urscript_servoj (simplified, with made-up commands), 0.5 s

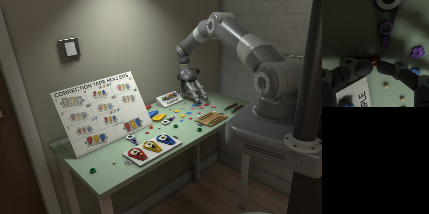R joints 32 64 7 56 -32 82 146, 657 -345 16, -13 4 -99, -96 25 14, 5, tips 0 -16 158, 30 116 164, 0 12 160, -30 116 164. Torso joints 673. Base. Camera -177 801 569, 63 -67 -39, -75 -66 -7
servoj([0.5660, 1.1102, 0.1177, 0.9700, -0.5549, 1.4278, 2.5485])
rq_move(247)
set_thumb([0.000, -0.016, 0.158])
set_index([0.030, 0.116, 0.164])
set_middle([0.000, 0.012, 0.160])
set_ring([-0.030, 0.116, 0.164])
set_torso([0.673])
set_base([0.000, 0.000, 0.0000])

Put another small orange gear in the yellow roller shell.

servoj([0.5533, 0.9474, 0.1271, 1.0498, -0.6016, 1.5149, 2.3819])
rq_move(255)
set_thumb([0.000, -0.013, 0.157])
set_index([0.030, 0.106, 0.170])
set_middle([0.000, 0.008, 0.158])
set_ring([-0.030, 0.113, 0.166])
set_torso([0.674])
set_base([0.000, 0.000, -0.0001])
